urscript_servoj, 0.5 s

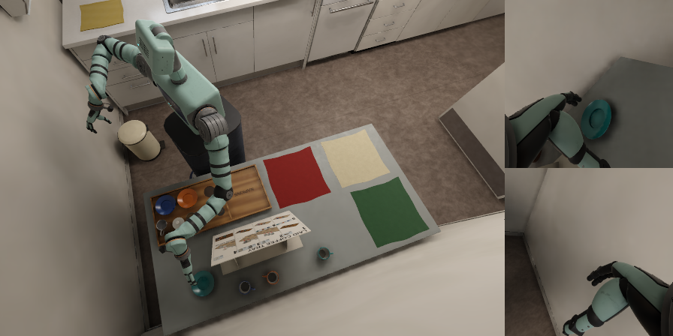R joints 30 84 -34 134 73 -80 87, 399 -293 1061, 0 1 -100, 100 0 0, 72, tips 13 -3 105, 18 81 105, 3 82 106. L joints 20 35 9 82 30 -104 92, 469 550 930, 1 4 -100, -34 -94 -4, 81, tips 13 31 89, 18 -110 90, 3 -111 91. Torso joints 354. Base. Camera 242 745 2066, -25 -31 -92, -75 66 -2
servoj([0.5299, 1.4641, -0.5949, 2.3462, 1.2734, -1.4048, 1.5116]) # right
rq_move(28) # right
set_thumb([0.013, -0.003, 0.105]) # right
set_index([0.018, 0.081, 0.105]) # right
set_middle([0.003, 0.082, 0.106]) # right
servoj([0.3483, 0.6077, 0.1642, 1.4234, 0.5166, -1.8214, 1.6119]) # left
rq_move(0) # left
set_thumb([0.013, 0.031, 0.089]) # left
set_index([0.018, -0.110, 0.090]) # left
set_middle([0.003, -0.111, 0.091]) # left
set_torso([0.354])
set_base([0.000, 0.000, 0.0000])

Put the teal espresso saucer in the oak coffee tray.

servoj([0.5297, 1.4653, -0.5944, 2.3468, 1.2742, -1.4046, 1.5116]) # right
rq_move(27) # right
servoj([0.4535, 0.7160, 0.1005, 0.9880, 0.4336, -1.4260, 1.4914]) # left
set_thumb([0.013, 0.032, 0.088]) # left
